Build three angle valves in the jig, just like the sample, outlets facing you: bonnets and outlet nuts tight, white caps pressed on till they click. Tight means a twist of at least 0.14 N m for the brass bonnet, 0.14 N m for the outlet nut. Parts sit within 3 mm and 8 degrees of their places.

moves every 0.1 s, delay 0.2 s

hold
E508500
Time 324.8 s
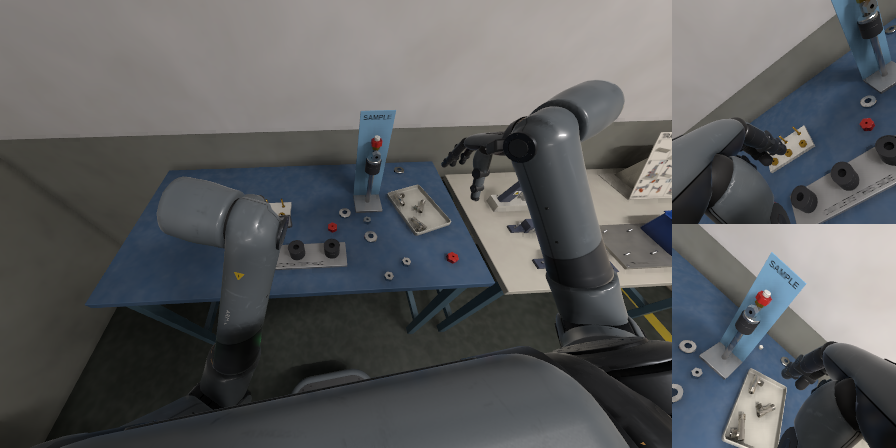C551 R573586355500600499485501599096t517487622i529606624m506607625r482607621e602598270 L458598323499600500516500401096t517513622i529394623m506393625r482393621e447621249 E491552

E524500
E538500
E537500
hold
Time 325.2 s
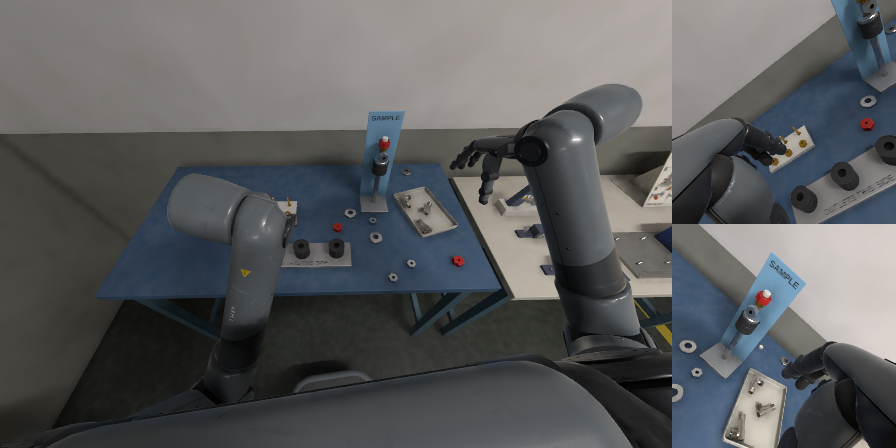C551 R579586351500600499490501600096t517487622i529606624m506607625r482607621e604598264 L463598325499600500510500401096t517513622i529394623m506393625r482393621e448621252 E494552

hold
hold
hold
hold
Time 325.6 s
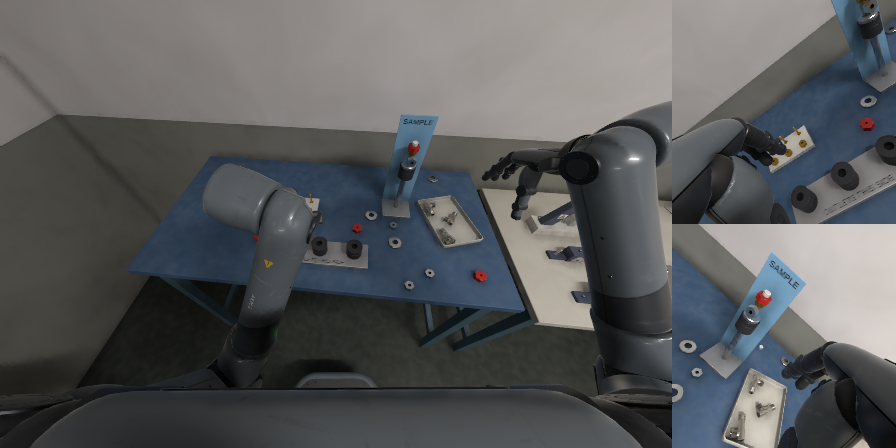C551 R591586342500600499501501600096t517487622i529606624m506607625r482607621e606598253 L473598328499600500500500400096t517513622i529394623m506393625r482393621e450621257 E500552

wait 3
Rr501492501
Rr503463497
Rr505438472
Rr504446451
Rr502471455
Rr500493475
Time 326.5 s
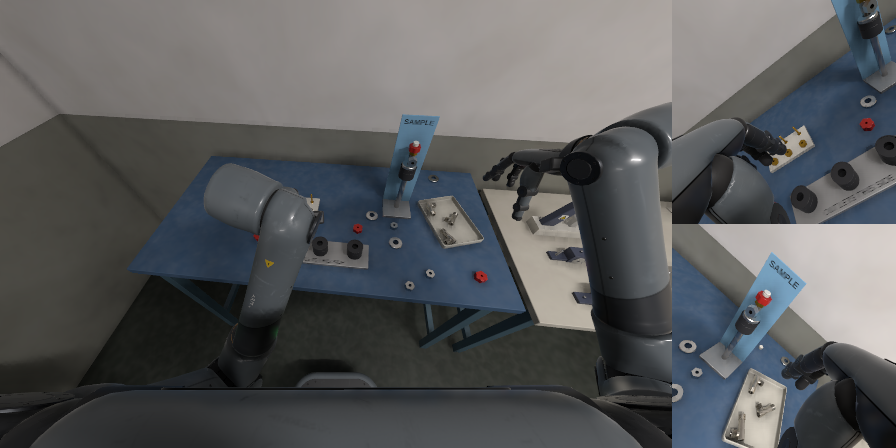C551 R591586341500600499501501600096t517487622i529606624m506607625r485569617e606598252 L473598329499600500499500400096t517513622i529394623m506393625r482393621e450621257 E500552

hold
Rr500500494
R497505502500498500500t500505502i499495501m500495500
R493514506500494500500t500511502i499489501m500489500
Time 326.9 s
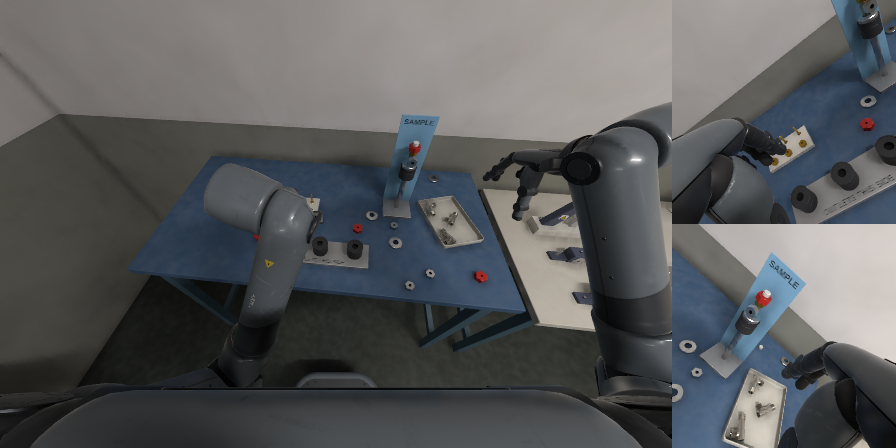C551 R591586341500600499501501600096t517487622i529606624m506607625r487539572e606598252 L473598329499600500499500400096t517513622i529394623m506393625r482393621e450621257 E500552

R488525511500489500500t500511502i499489501m500488500
R483534515500484500500t500510500i499489500m500488500
R479541518501481501500t500503500i500495500m500495500
R476546520501479501500t500502500i500496500m500495500
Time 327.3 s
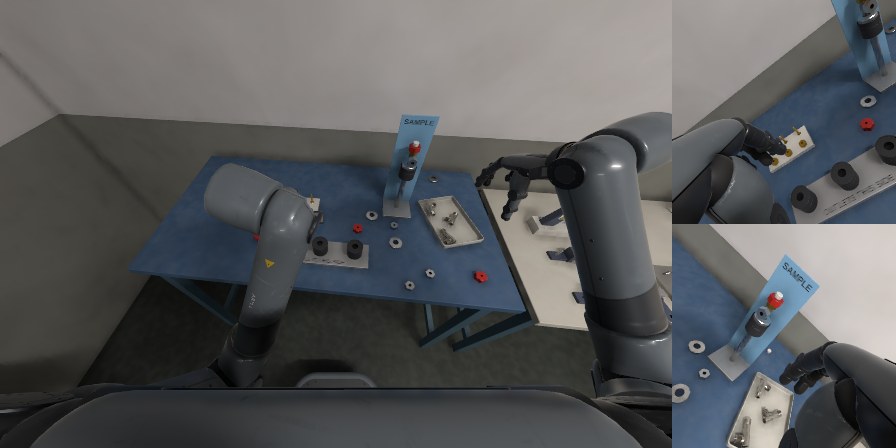C551 R588592344500600499492501600084t517496624i528596625m506597625r487540567e605600252 L473598329499600500499500400096t517513622i529394623m506393625r482393621e450621257 E500552

R475549521501478500500t500501500i500499500m500499500
R475550522501478500500t500508500i500497500m500496500r500500498
R474550522501478501500t500501500i500499500m500499500r500500499
R474550522501477501500t500502500i500498500m500498500
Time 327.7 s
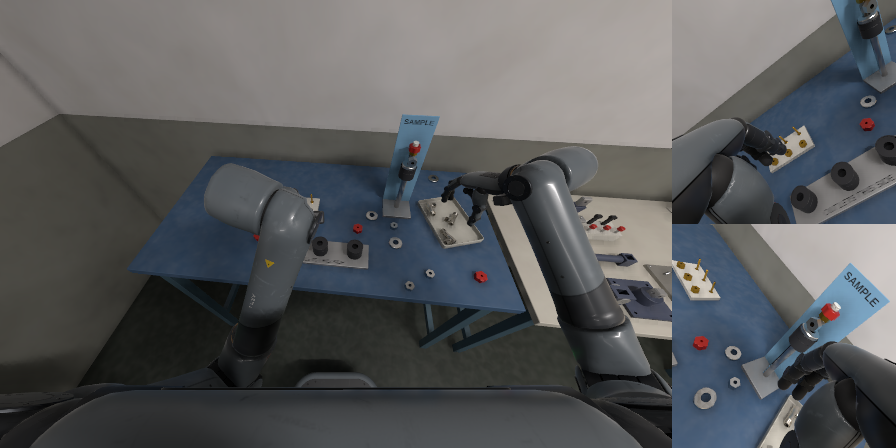C551 R578612353500600499462501592073t517500624i527590625m506591625r487540567e602603252 L473598329499600500499500400096t517513622i529394623m506393625r482393621e450621257 E500552

R474550522501477500500i500501500m500501500r500500501e485505522
R475549522501478500500
R476546520501480501500
R479540517501482500500
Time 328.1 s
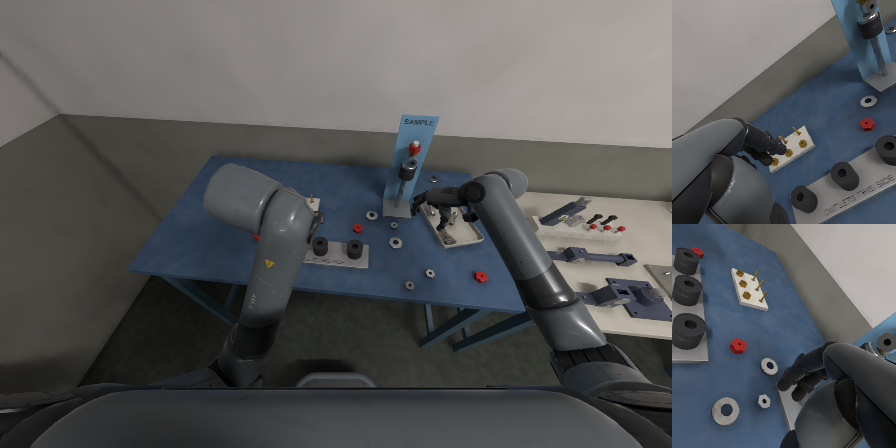C551 R568634363500600499433501574068t517504624i527588625m506589625r487540566e597605260 L473598329499600500499500400096t517513622i529394623m506393625r482393621e450621257 E500552

R485533512501487500500
R492525506501493500500
R497517502
hold
